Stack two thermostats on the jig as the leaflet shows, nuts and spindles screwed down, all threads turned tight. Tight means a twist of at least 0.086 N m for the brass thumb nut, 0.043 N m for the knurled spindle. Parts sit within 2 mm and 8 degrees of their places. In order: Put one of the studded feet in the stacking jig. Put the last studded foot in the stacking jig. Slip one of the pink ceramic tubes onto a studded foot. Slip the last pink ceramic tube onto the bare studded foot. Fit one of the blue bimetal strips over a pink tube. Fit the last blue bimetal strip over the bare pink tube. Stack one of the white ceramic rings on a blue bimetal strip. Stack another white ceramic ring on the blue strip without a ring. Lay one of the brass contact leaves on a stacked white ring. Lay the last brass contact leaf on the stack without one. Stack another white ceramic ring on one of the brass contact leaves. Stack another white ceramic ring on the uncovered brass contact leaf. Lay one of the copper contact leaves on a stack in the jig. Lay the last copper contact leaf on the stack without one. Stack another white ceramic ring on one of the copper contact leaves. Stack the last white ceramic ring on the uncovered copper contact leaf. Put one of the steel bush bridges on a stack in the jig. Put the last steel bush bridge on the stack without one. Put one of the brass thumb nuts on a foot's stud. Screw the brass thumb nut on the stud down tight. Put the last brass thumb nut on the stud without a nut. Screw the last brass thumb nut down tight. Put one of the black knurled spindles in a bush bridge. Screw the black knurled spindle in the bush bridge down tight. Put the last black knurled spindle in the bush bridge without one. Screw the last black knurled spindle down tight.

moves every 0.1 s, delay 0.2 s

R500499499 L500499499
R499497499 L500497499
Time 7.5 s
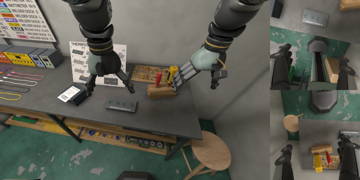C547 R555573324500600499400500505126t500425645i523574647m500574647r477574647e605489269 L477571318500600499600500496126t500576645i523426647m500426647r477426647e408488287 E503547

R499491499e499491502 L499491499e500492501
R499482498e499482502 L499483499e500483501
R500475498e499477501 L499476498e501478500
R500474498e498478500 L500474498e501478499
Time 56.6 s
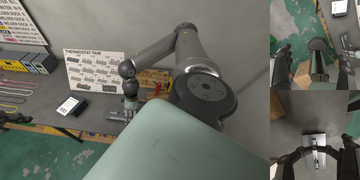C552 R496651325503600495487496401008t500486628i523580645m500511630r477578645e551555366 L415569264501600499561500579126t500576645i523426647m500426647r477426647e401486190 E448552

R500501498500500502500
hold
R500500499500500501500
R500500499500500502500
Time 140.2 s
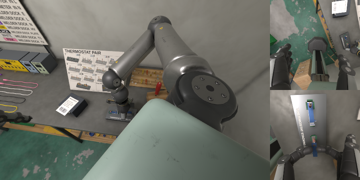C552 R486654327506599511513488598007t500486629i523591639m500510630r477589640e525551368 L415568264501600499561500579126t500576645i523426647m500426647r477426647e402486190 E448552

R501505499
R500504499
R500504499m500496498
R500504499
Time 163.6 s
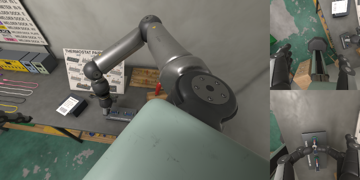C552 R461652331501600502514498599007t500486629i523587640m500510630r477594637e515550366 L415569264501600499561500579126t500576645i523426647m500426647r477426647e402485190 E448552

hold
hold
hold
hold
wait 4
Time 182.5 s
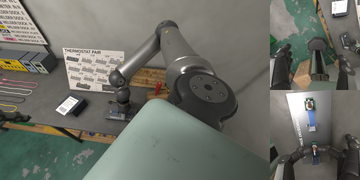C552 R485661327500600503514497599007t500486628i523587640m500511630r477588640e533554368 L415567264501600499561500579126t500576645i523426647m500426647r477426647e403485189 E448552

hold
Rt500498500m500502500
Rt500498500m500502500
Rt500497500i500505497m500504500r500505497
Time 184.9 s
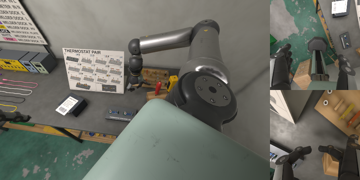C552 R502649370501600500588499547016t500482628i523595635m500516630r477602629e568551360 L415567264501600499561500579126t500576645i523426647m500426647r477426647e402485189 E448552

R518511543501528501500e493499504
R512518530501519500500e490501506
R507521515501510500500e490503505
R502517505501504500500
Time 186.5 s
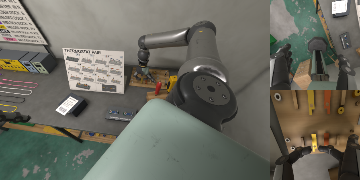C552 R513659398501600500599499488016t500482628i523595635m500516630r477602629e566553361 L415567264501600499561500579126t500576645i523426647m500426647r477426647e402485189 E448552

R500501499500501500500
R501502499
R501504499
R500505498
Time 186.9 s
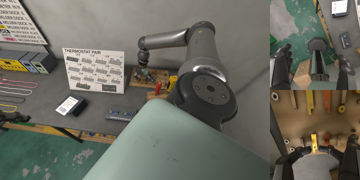C552 R513661398501600500599499486016t500482628i523595635m500516630r477602629e565553361 L415567264501600499561500579126t500576645i523426647m500426647r477426647e402485189 E448552

R499505499
R500503499
R501502499
hold
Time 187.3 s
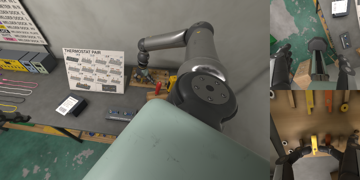C552 R513663398501600500599499486016t500482628i523595635m500516630r477602629e564553361 L415567264501600499561500579126t500576645i523426647m500426647r477426647e402485189 E448552

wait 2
Rt500503500i500507494m500497500
Rt500505500m500495500
hold
Rt500504500m500495500
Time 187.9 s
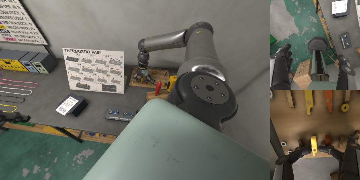C552 R513664398501600500599499486015t500483628i523596635m500515630r477602629e564554361 L415567264501600499561500579126t500576645i523426647m500426647r477426647e402485189 E448552

Rt500503500m500495500
Rt500499500m500499499
Rt500501498i500500499m500496497r500498502
Ri500498502r500495504
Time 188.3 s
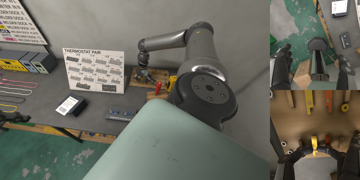C552 R513664398501600500599499486007t500487629i523600632m500511631r477602629e564553362 L415567264501600499561500579126t500576645i523426647m500426647r477426647e402485189 E448552

Rt500503498i500497503m500496498r500494505
Rt500503499i500497502m500496499r500495504
Rr500494505
Ri500499501
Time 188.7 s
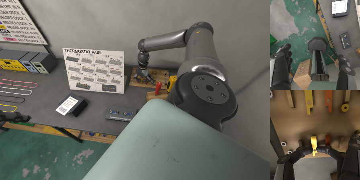C552 R513664398501600500599499486007t500486628i523597634m500510630r477598633e564554361 L415567264501600499561500579126t500576645i523426647m500426647r477426647e402485189 E448552

hold
R500497498m500496498r500500499
R500494498
R500486499
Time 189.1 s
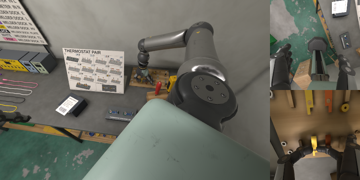C552 R513664398501600500599499486007t500486629i523592638m500511631r477593637e564554362 L415567264501600499561500579126t500576645i523426647m500426647r477426647e402485189 E448552

R500476498
R494467491
R486462480
R475466467
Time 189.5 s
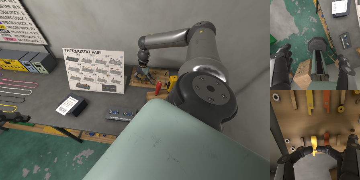C552 R513658398501600500599499486007t500486629i523594637m500510631r477589640e566552360 L415567264501600499561500579126t500576645i523426647m500426647r477426647e402485189 E448552

R465479455
R459490448500506500500e479493508
R459497448500518500500e473494511
R461499451500529501500e469495511
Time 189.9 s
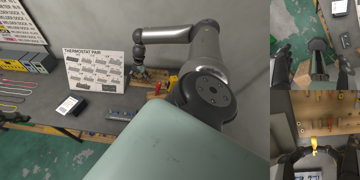C552 R503645385501600500599500486007t500486629i523594637m500510631r477589640e566550361 L415567264501600499561500579126t500576645i523426647m500426647r477426647e402485189 E448552

R464500452499538501500e465496510
R466499455499544501500
R466499456500546501500
R466499457500545501500
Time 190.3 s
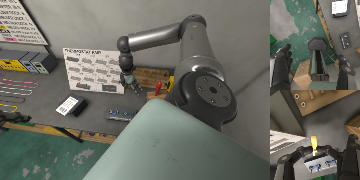C552 R486645364501600501586500449007t500486629i523594637m500510631r477589640e554548365 L415568264501600499561500579126t500576645i523426647m500426647r477426647e403485189 E448552

R466500455499545501500
R467500456499545501500e450498501
R472504463500539500500e452493499
R477510470500531500500e458497497
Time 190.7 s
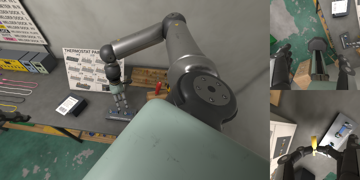C552 R471645345501600501534501406007t500486629i523594637m500510631r477589640e535548368 L415567264501600499561500579126t500576645i523426647m500426647r477426647e403485189 E448552

R487515481500519500500
R495517491500509501500
R499512497
R500504499499501500500
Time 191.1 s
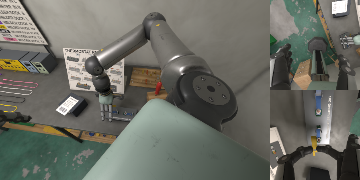C552 R462649333502600501490501401007t500486629i523594637m500510631r477589640e518548367 L415568264501600499561500579126t500576645i523426647m500426647r477426647e403485190 E448552

hold
R500499499500500500500
hold
hold
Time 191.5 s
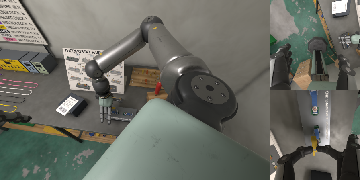C552 R461653332501600500486500401007t500486629i523594637m500510631r477589640e516550366 L415568264501600499561500579126t500576645i523426647m500426647r477426647e403485189 E448552

hold
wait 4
R501500499
R502500498
R503500496501499500500
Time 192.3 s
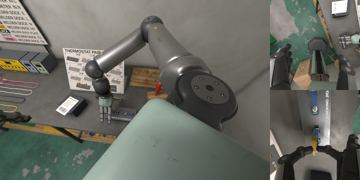C552 R461653332501600500486501401007t500486629i523594637m500510631r477589640e517550367 L415568264501600499561500579126t500576645i523426647m500426647r477426647e403485189 E448552

R504500495
R504500495501499499500
R503500495
R503501495500499500500
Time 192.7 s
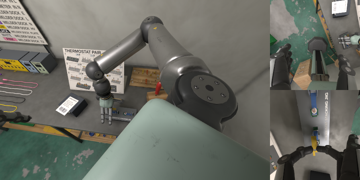C552 R463653331501600501487501401007t500486629i523594637m500510631r477589640e517551367 L415568264501600499561500579126t500576645i523426647m500426647r477426647e403485189 E448552

R502503496500499500500
R501504498
R500504499
R501505500
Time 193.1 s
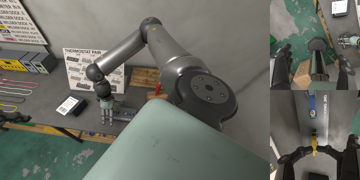C552 R463654330502600502489502401007t500486629i523594637m500510631r477589640e516551366 L415568264501600499561500579126t500576645i523426647m500426647r477426647e403485189 E448552

R501505499
R501504499
R501502499
R500501499
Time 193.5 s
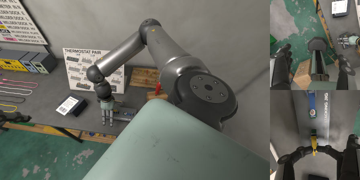C552 R463657330502600502489502401007t500486629i523594637m500510631r477589640e515553366 L415568264501600499561500579126t500576645i523426647m500426647r477426647e403485189 E448552

R500501499
R500502499
R501503499
R501499499
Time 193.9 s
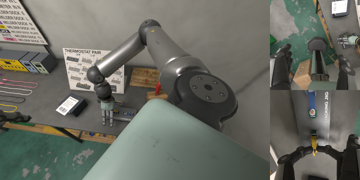C552 R463658330502600502489502401007t500486629i523594637m500510631r477589640e515553366 L415568264501600499561500579126t500576645i523426647m500426647r477426647e403485189 E448552

hold
hold
Rm500496498r500504497
R500499499
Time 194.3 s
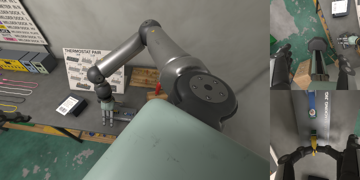C552 R463658330502600502489502401006t500486629i523594637m500510630r477589640e515553366 L415568264501600499561500579126t500576645i523426647m500426647r477426647e403485189 E448552

hold
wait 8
R501498499
R500498499500500501500
R500498499501499502500
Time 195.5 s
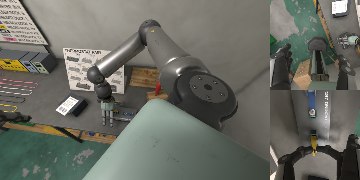C552 R463658330502600502489502401006t500486629i523594637m500510630r477589640e515553366 L415568264501600499561500579126t500576645i523426647m500426647r477426647e403485189 E448552

R501500498
R501501498
R500501499
R500501500
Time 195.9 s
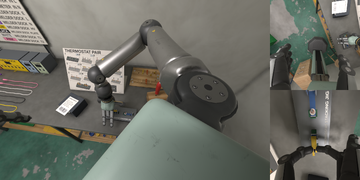C552 R463657330500600502490502401006t500486629i523594637m500510630r477589640e516553366 L415568264501600499561500579126t500576645i523426647m500426647r477426647e403485189 E448552

R500503499
R501504499
R501505499
R501505499
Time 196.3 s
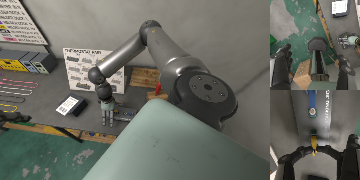C552 R463658330500600502490502401006t500486629i523594637m500510630r477589640e516554366 L415568264501600499561500579126t500576645i523426647m500426647r477426647e403485189 E448552

R500503499
R500501499
R500501499
R500501499
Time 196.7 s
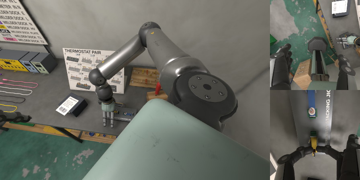C552 R463661330500600502490502401006t500486629i523594637m500510630r477589640e515555366 L415568264501600499561500579126t500576645i523426647m500426647r477426647e403485189 E448552

R501499499
hold
hold
hold
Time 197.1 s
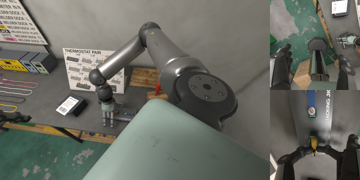C552 R463661330500600502490502401005t500487629i523594637m500510630r477589640e515555366 L415568264501600499561500579126t500576645i523426647m500426647r477426647e403485190 E448552

R500499499
hold
Rt500501499m500498499r500502498
Rt500501500m500499500r500501500
Rt500499500m500501500
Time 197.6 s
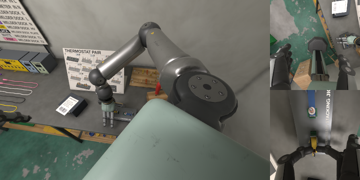C552 R463661330500600502490502401005t500487629i523594637m500510630r477589640e515555366 L415568264501600499561500579126t500576645i523426647m500426647r477426647e403485189 E448552

Rr500501499
Rt500498500m500502500
Rt500498500m500502500
Rt500495500i500501499m500506500r500502499
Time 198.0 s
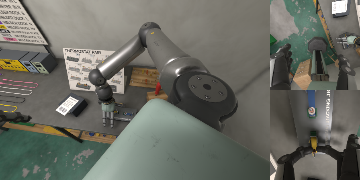C552 R463661330500600502490502401007t500486629i523594637m500510630r477589640e515555366 L415568264501600499561500579126t500576645i523426647m500426647r477426647e403485189 E448552

Ri500505496m500506500r500507495
Rr500510493
Ri500507494r500505496
Rr500505496
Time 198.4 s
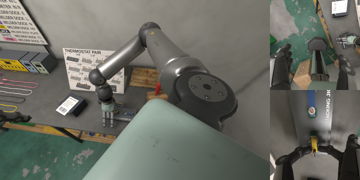C552 R463661330500600502490502401016t500482629i523595636m500516630r477593637e515555366 L415568264501600499561500579126t500576645i523426647m500426647r477426647e403485189 E448552

Ri500504496r500505495
hold
Ri500503498r500503497
Ri500505496r500502498
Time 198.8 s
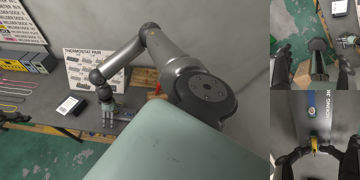C552 R463661330500600502490502401019t500481629i523598633m500517630r477599632e515555366 L415568264501600499561500579126t500576645i523426647m500426647r477426647e403485189 E448552

Ri500504496
Ri500503497
Rr500502498
Ri500504496r500505495
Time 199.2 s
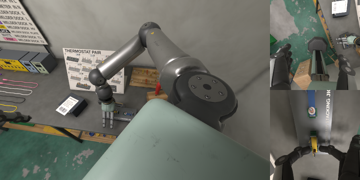C552 R463661330500600502490502401019t500481629i523600631m500517630r477598634e515555366 L415568264501600499561500579126t500576645i523426647m500426647r477426647e403485189 E448552

R501498499t500501500i500503497m500499500
R501495499t500503499i500501499m500496498r500504497
R500487499t500501500i500503497m500499500r500505495
R500478500t500502499i500502498m500497499r500503497
R509475504500504500500t500500501m500501501r500503497
R526481514500511500500
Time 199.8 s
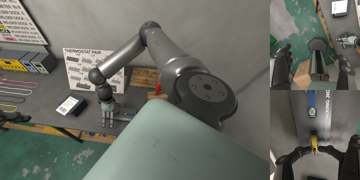C552 R463658330500600502490502401015t500482628i523599633m500515629r477600632e516554366 L415568264501600499561500579126t500576645i523426647m500426647r477426647e403485189 E448552

R541489526499518500500i500503498
R549496534499522500500
R552499540499525500500i500504496e569500495
R550500544500526500500i500503497e566501490
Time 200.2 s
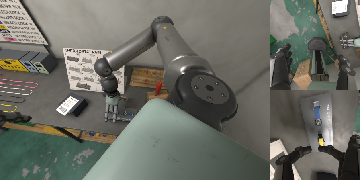C552 R473650336500600502475502403016t500482629i523598633m500515630r477602629e531551368 L415568264501600499561500579126t500576645i523426647m500426647r477426647e403485190 E448552

R546499546500525500500e559502485
R542499548500525500500e549503483
R539499552500526500500
R534499554500525500500
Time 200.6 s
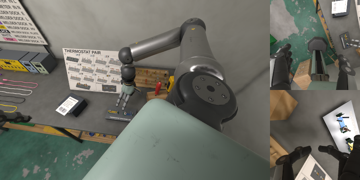C552 R493650355500600500441501419016t500482629i523602630m500516630r477602629e559551363 L415568264501600499561500579126t500576645i523426647m500426647r477426647e402485189 E448552

R530499558500525500500
R525499560500525500500
R520499561500526500500
R515498562501526500500
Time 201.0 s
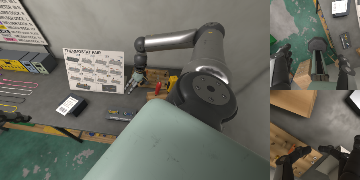C552 R508651379500600499415500447016t500482629i523602629m500516630r477602629e572553358 L415568264501600499561500579126t500576645i523426647m500426647r477426647e402485189 E448552

R510499560501524500500
R506499560501524500500e464497515
R503503555501522500500e456498515
R500509545501517500500
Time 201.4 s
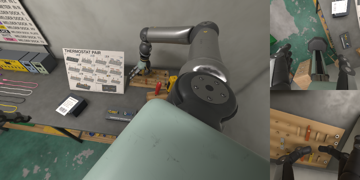C552 R515651406500600499401499483016t500482629i523602629m500516630r477602629e566553361 L415568264501600499561500579126t500576645i523426647m500426647r477426647e402485189 E448552

R499516529501512500500
R499519515501506500500
R501516505501503500500
R501509500
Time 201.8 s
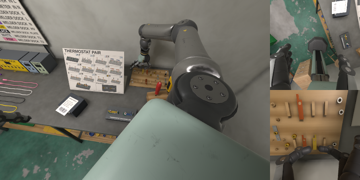C552 R516655426499600499400499510016t500482629i523602629m500516630r477602629e549554366 L415568264501600499561500579126t500576645i523426647m500426647r477426647e402485189 E448552

hold
hold
hold
hold
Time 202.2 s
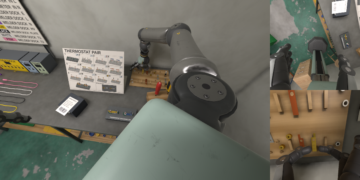C552 R516660428499600499401499513016t500482629i523602629m500516630r477602629e545556366 L415568264501600499561500579126t500576645i523426647m500426647r477426647e402485189 E448552

hold
hold
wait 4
R501501498
R502502498501500500500
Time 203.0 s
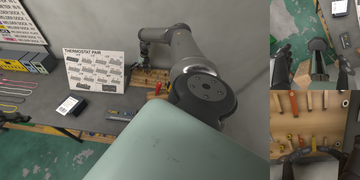C552 R516660428499600500401499512016t500482629i523602629m500516630r477602629e546556366 L415568264501600499561500579126t500576645i523426647m500426647r477426647e402485189 E448552

R502502498
R502501498
R500502498
R500503498
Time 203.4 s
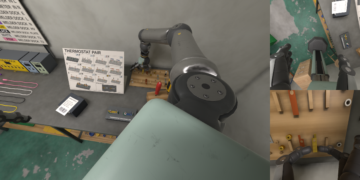C552 R517661427499600500401499513016t500482629i523602629m500516630r477602629e546557366 L415568264501600499561500579126t500576645i523426647m500426647r477426647e402485189 E448552

R500504498
R500503498
R500502498
hold
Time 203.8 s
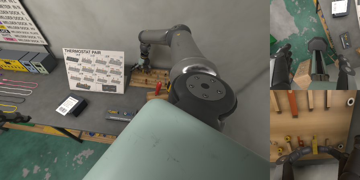C552 R517663427499600500401499512016t500482629i523602629m500516630r477602629e546558366 L415568264501600499561500579126t500576645i523426647m500426647r477426647e402485189 E448552

R501500499
hold
hold
R500498498
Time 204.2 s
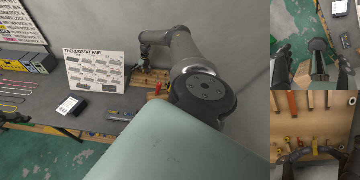C552 R517664427499600500401499512016t500482629i523602629m500516630r477602629e546558366 L415568264501600499561500579126t500576645i523426647m500426647r477426647e402485189 E448552

Rt500502499m500499500
Rt500505499m500495500
Rt500505500
Rt500504500m500495500
Rt500504500m500495500
Rt500499500m500499500
